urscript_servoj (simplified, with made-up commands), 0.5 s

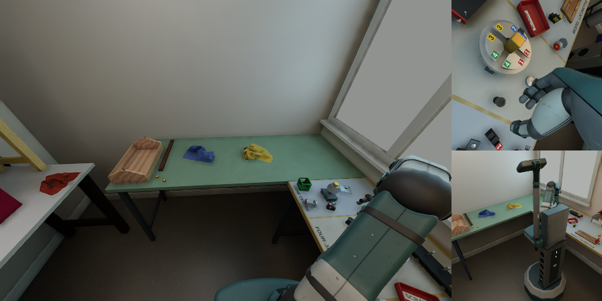R joints 55 40 77 78 133, 387 -442 132, 47 11 -88, -87 22 -44, 32, tips 15 23 125, 23 70 126, 6 70 126. Torso joints 618. Base. Camera 27 171 744, 80 -2 -61, -3 -100 0
servoj([0.9592, 0.6999, 1.3470, 1.3650, 2.3187])
rq_move(170)
set_thumb([0.015, 0.023, 0.125])
set_index([0.023, 0.070, 0.126])
set_middle([0.006, 0.070, 0.126])
set_torso([0.618])
set_base([0.000, 0.000, 0.0000])

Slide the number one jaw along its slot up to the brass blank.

servoj([0.8032, 0.9499, 1.0164, 1.6528, 2.6846])
set_thumb([0.015, 0.023, 0.124])
set_base([0.000, 0.000, 0.0001])
